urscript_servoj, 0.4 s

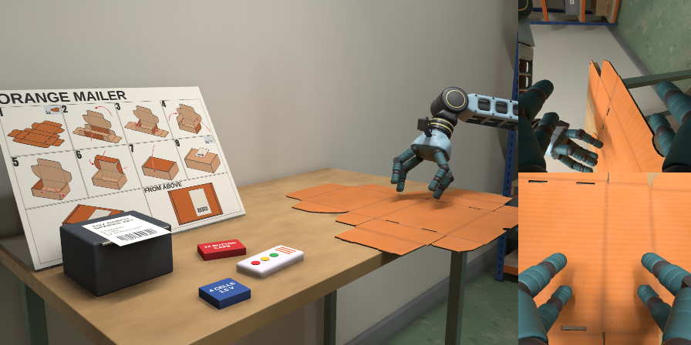R joints 22 33 -36 101 67 -72 41, 459 -68 824, 9 62 -78, 99 -11 3, 70, tips 19 -44 131, 19 43 131, -19 43 131, -19 -43 131. L joints -6 55 -63 131 41 -9 -25, 226 -24 832, 25 -90 -35, -9 34 -94, 98, tips 19 57 131, 19 -57 131, -19 -57 131, -19 57 131. Torso joints 690. Base. Camera 120 947 1057, 60 -78 -19, -80 -61 -1
servoj([0.3924, 0.5697, -0.6213, 1.7671, 1.1716, -1.2648, 0.7079]) # right
rq_move(95) # right
set_thumb([0.019, -0.044, 0.131]) # right
set_index([0.019, 0.043, 0.131]) # right
set_middle([-0.019, 0.043, 0.131]) # right
set_ring([-0.019, -0.043, 0.131]) # right
servoj([-0.1013, 0.9637, -1.0956, 2.2860, 0.7075, -0.1618, -0.4402]) # left
rq_move(32) # left
set_thumb([0.019, 0.057, 0.131]) # left
set_index([0.019, -0.057, 0.131]) # left
set_middle([-0.019, -0.057, 0.131]) # left
set_ring([-0.019, 0.057, 0.131]) # left
set_torso([0.690])
set_base([0.000, 0.000, 0.0000])

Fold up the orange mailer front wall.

servoj([0.3575, 0.5506, -0.6195, 1.7172, 1.1706, -1.2080, 0.6918]) # right
rq_move(93) # right
set_index([0.019, 0.044, 0.131]) # right
set_middle([-0.019, 0.044, 0.131]) # right
set_ring([-0.019, -0.044, 0.131]) # right
servoj([0.0383, 0.9214, -1.1305, 2.2686, 0.7771, -0.2410, -0.4199]) # left
rq_move(33) # left
